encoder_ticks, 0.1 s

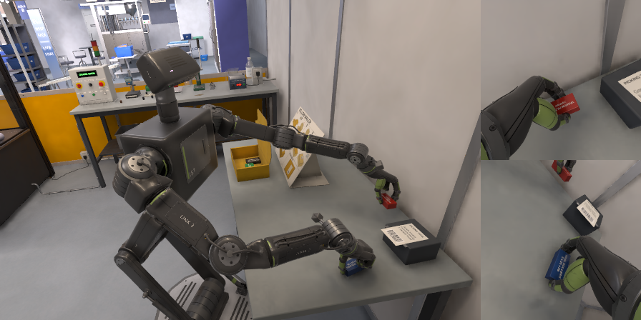R joints 56 10 -58 57 54 -54 -9, 615 -5 796, -1 -1 -100, 71 70 -1, 62, tips 15 9 124, 23 86 125, 6 86 125, -10 40 63, -21 39 57. L joints 65 28 -57 46 43 -51 54, 724 304 857, 15 -25 -96, -86 -50 0, 30, tips 15 -23 124, 24 -68 126, 6 -69 125, -10 -43 56, -22 -42 51. Torso joints 416. Base. Camera 554 -679 1530, -35 81 -47, 93 36 -8
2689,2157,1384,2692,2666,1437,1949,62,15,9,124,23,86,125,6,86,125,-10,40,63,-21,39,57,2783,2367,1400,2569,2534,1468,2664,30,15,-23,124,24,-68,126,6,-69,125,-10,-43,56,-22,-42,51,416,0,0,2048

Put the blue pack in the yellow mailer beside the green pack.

2716,2174,1386,2741,2671,1393,1981,47,18,50,115,22,64,123,5,66,121,-10,40,60,-20,39,54,2783,2368,1400,2572,2533,1467,2665,15,17,-50,116,22,-53,121,6,-55,120,-10,-42,56,-21,-41,51,416,0,0,2048
